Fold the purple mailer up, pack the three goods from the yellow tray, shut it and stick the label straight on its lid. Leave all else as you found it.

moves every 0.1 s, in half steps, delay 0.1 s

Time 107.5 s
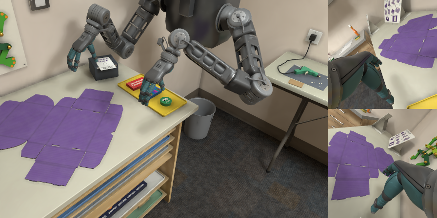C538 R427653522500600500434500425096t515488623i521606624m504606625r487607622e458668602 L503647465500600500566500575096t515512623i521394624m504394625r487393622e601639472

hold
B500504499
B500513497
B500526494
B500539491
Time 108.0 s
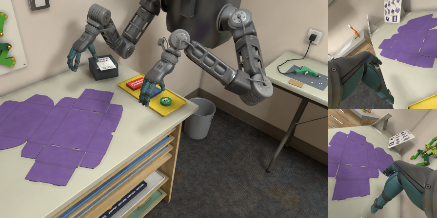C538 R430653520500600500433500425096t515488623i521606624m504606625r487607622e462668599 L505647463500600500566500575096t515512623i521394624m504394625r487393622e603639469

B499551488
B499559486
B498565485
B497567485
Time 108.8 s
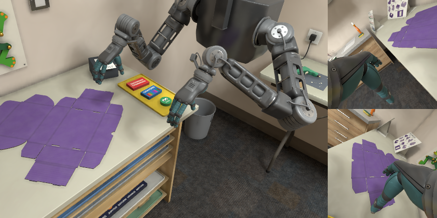C538 R463653497500600500428500431096t515488623i521606624m504606625r487607622e500668575 L533647434500600500572500569096t515512623i521394624m504394625r487393622e631639433

B497536491
B498523494
hold
hold
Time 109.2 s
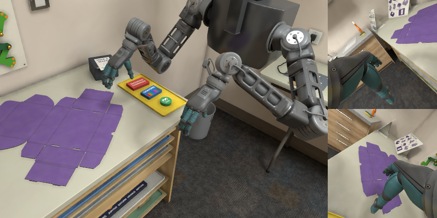C538 R470653492500600500426500432096t515488623i521606624m504606625r487607622e508668569 L540647428500600500573500568096t515512623i521394624m504394625r487393622e636639426

hold
Lt505497501i500497499m500499500 B500501500
Lt534476501i501487494m500492499r500497499
Lt556446489i503478488m500478495r499488496
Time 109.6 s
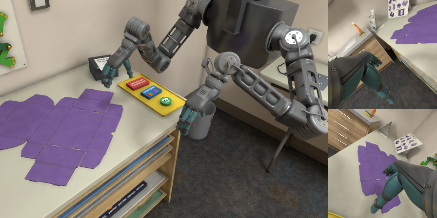C538 R469653493500600500426500432096t515488623i521606624m504606625r487607622e508668569 L539647429500600500573500568096t526506625i521390622m504391625r487392621e636639426

Lt551421468i505469477m500465486r497476488
Lt514414454i504475480m500469484r496473484
Lt485436462m500481487
Lt479465477i501494494m500490491r498490492
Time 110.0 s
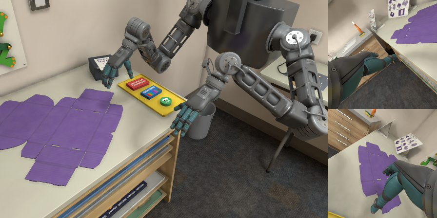C538 R469653493500600500426500432096t515488623i521606624m504606625r487607622e508668569 L539647429500600500573500568045t576419587i526361603m504355611r484366608e637639425

Lt488487492i501500499m501496496r499496496
Lt497503505i502505505m501523515r500508506
Lt493512514i502516514m501580516r503554519
Lt485518518i502523517m501605476r506595493
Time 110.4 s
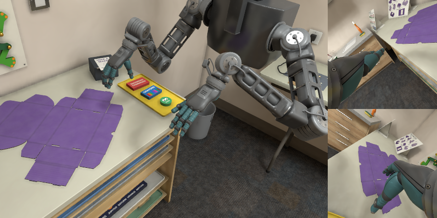C538 R469653493500600500426500432096t515488623i521606624m504606625r487607622e508668569 L539647429500600500573500568021t558400578i527362603m505366617r483367608e637639425

Lt476519515i502519512m501576441r506586452
Lt481512507i501511506r503543440
Lt490506501i500509504r501507463
Lt497502500m500500493
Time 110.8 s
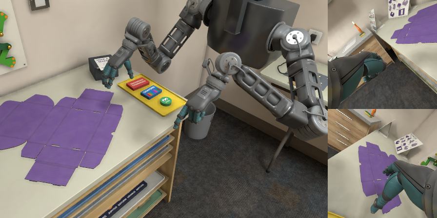C538 R470653493500600500426500432096t515488623i521606624m504606625r487607622e508668569 L539647429500600500573500568000t533420595i529386620m506460567r490463563e637639425

Lt500502500r500500496
Rt505503501i500503499 Lr500500498
Rt534524502i501513494m500508499r500503499 Lt500501500
Rt557554489i503522488m500522494r499512496
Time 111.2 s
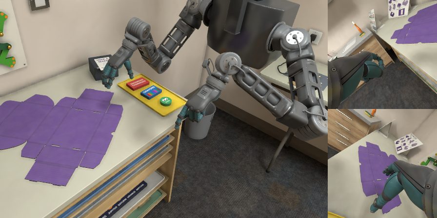C538 R470653493500600500426500432096t519490624i521608624m504607625r487607622e508668569 L539647429500600500573500568000t533422595i529390621m506460564r490463559e637639425

Rt552579468i505531477m500535486r497524488
Rt514587454i504523481m500531484r496527484
Rt484564462m501520487r497519487
Ri501506493m501511490r498510492
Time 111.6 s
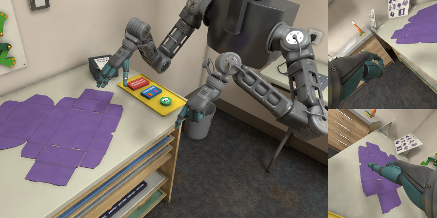C538 R470653493500600500426500432035t571591581i526637604m504647609r484637606e508668569 L539647429500600500573500568000t533422595i529390621m506460564r490463559e637639425

Rt490508497i501501499m500505495
Rt495498505i502499501m500478515r500492506
Rt492490513i503488510m500420517r503446518
Rt484484515i503482513m501394478r506405492
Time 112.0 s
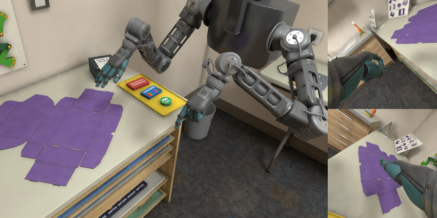C538 R470653493500600500426500432013t556597583i528633608m504618624r484621615e508668569 L539647429500600500573500568000t533422595i529390621m506460564r490463559e637639425

Rt478484512i502483511m501422441r506414451
Rt482489506i501489506r503457440
Rt490493502
Rt497498499i500498500m500500494
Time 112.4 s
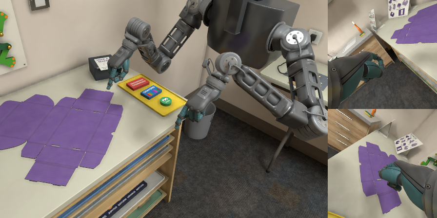C538 R470653493500600500426500432000t533581594i529611622m505540566r490537562e508668569 L539647429500600500573500568000t533422595i529390621m506460564r490463559e637639425

Rt500497500i500500499m500501498r500501497
R480506507 L484508516499506502500
R445516520499498502500t500498500r500500499 L456520546500514504500
R417522533496496502500 L431530573499522506500
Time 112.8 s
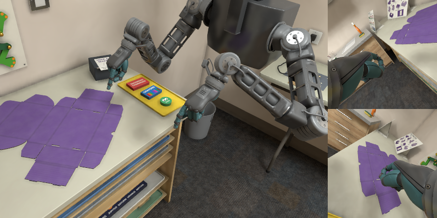C538 R467654493500600500427500432000t533578594i529607624m505540564r490538559e508668570 L537648431500600499575501566000t533422595i529390621m506460564r490463559e636639426

R405524538495496504500 L420534584498524508500
R406526536495498504500 L422534580497524510500
R410526534495498504500 L424534577498524508500
R410526534495496504500 L424534577498526508500
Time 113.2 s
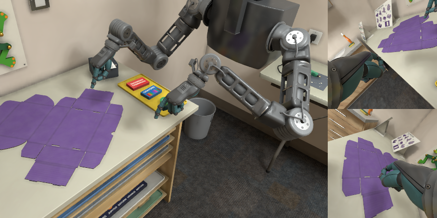C538 R446659501498600497428496430000t533578594i529607624m505541564r490538559e504667578 L519656449494600498586506551000t533422595i529390621m506460564r490463559e621646431

R409526536497496505500 L422534577498526508500e443516528
R408526537497498505500 L422536577498524508500e442512529
R409526536495498504500 L420534576498524508500
R408524533495498504500 L420534576498524508500
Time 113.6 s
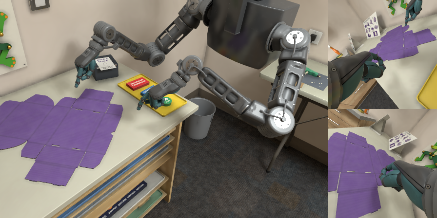C538 R427665508495600494430493429000t533578594i529607624m505541564r490538559e500664583 L503663464489599498593511535000t533422595i529390621m506460564r490463559e609649438

R408524533497496505500 L420534576497524510500
R407526535497496505500 L420534576497524510500
R409526536495498504500 L418534575498524508500
R409526536495498504500 L417532577498524508500e440496544
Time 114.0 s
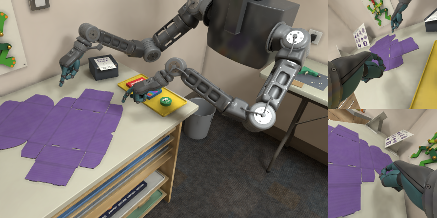C538 R408670515493599492432489427000t533578594i529607624m505541564r490538559e494659584 L486670480483599499597517518000t533422595i529390621m506460564r490463559e597651447

R410524534495496504500 L417532577498524508500
R410524534497496505500 L415534576497526510500
R410526534497498505500 L415534576500526509500e440486553
R429520529 L434526559499520506500e452480537
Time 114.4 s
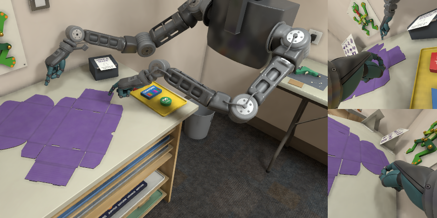C538 R389676522491599489435486426000t533578594i529607624m505541564r490538559e487650583 L468677496478597500597522500000t533422595i529390621m506460564r490463559e584649457

R463510513 L465512529500508504500e474484517
R493504501499500502500
hold
L504502498500500500500
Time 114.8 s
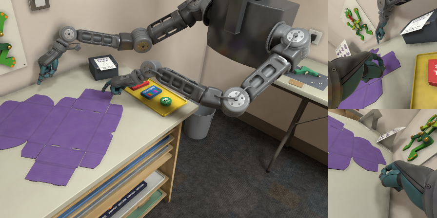C538 R384677524490599489435485426000t533578594i529607624m505541564r490538559e485647582 L464679500476597501597524496000t533422595i529390621m506460564r490463559e581647459

hold
hold
L500500500
hold
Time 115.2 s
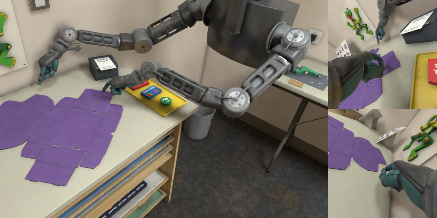C538 R384677524489599489435484426000t533578594i529607624m505541564r490538559e485647582 L464678500476597501597524496000t533422595i529390621m506460564r490463559e581647459

hold
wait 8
R512514495 L512516495
R524530490 L524532490
R525544489 L526542491
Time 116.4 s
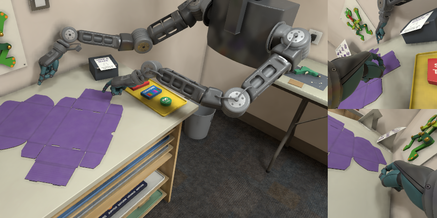C538 R385678523489599489435484426000t533578594i529607624m505541564r490538559e486650582 L465680499476597501597524496000t533422595i529390621m506460564r490463559e583649458

R516542493 L516540495
R503532499 L503532499
R499520502 L498522499500498500500
R500512500
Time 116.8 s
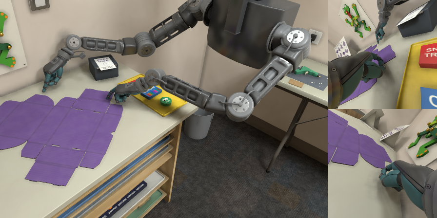C538 R388686522489599489435484426000t533578594i529607624m505541564r490538559e488652582 L468687499475597501597525496000t533422595i529390621m506460564r490463559e586652459

R503506499501500498500i500503498
Ri500503498 L501508498
R500504500i500503497 Li499503501
hold
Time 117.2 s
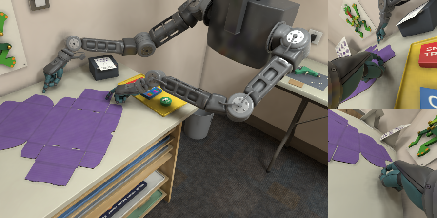C538 R388687522490599488435484426000t533578594i528608623m505541564r490538559e488652582 L468688499474597501597526497000t533422595i529388620m506460564r490463559e586652459

Ri501502497 Li499504502
Ri501501497
hold
R499500493i500499500 Li499505502
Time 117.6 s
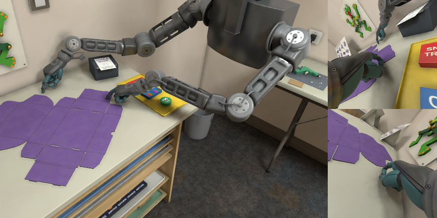C538 R388687522490599489435485426000t533578594i529610619m505541564r490538559e488652582 L468688499474597501597526497000t533422595i529388621m506460564r490463559e586652459

R498500483i499498502
R496500466499500502500
R499502449i500498502 Li499505502
R504504431496500502500
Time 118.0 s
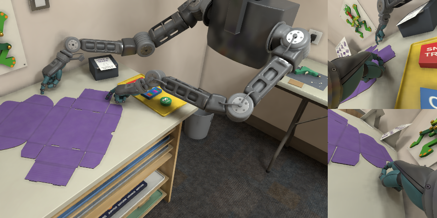C538 R387687517489599488435484426000t533578594i528609621m505541564r490538559e487650578 L467687499474597501597526497000t533422595i529389621m506460564r490463559e586652459

R510504418 Li500506502
R516506410496498502500i501501500
R524506405498498503500
R531506405498500503500i501502500 Li501507502
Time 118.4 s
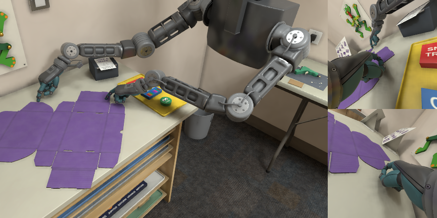C538 R389687501488598485435481426000t533578594i528609622m505541564r490538559e488648568 L467688498474597501597526497000t533422595i528389621m506460564r490463559e586652459

R539504403
R546504407 Li501507502
R551504410500500500500i501501500
R555504419 Li501507503
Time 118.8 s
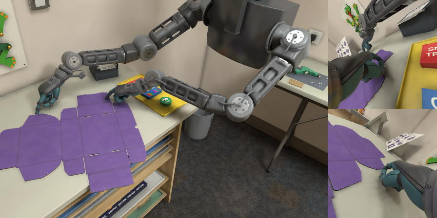C538 R397688481486598485435479426000t533578594i529611621m505541564r490538559e491647558 L467687498474597501597526497000t533422595i528390621m506460564r490463559e586652459

R558502427500496500500i501501499
R554502437500494500500i501500500
R548502447500492500500i501500500 Li501508502
R536502465500492500500i501499500
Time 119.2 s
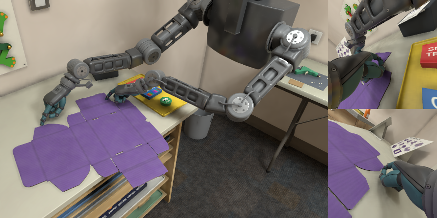C538 R408688466486598484437479425000t533578594i529613621m505541564r490538559e496648552 L467687498474597501597526497000t533422595i529390621m506460564r490463559e586652459

R521502484
hold
R502502501501500498500i501497501
Ri500496501
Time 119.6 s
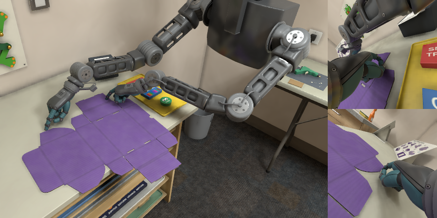C538 R411688463486598483439479423000t533578594i529613620m505541564r490538559e497648552 L467687498474597501597526497000t533422595i529391621m506460564r490463559e586652459

Ri500495501
Li500507503
R507488504500496500500i500496501 L514494499499500497500
R516460504502492501500 L530466492499496497500i500506503
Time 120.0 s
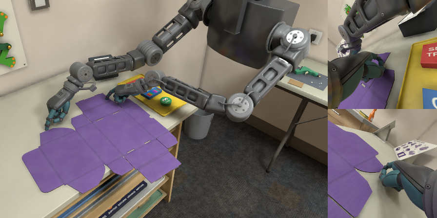C538 R411688463487598484439479423000t533578594i529610621m505541564r490538559e497648552 L467687498474597501597526497000t533422595i529391622m506460564r490463559e586652458

R537450503503482499500i500499501e488510530 L555458480498490499500
R561466498505468498500i500502500e484514544 L576470467499484502500i500497499
R579490499507458499500e492520542 L593494458498480503500i500495498e579526458
R589498497505454498500i500502500 L602502459500478504500i500495498e586526461
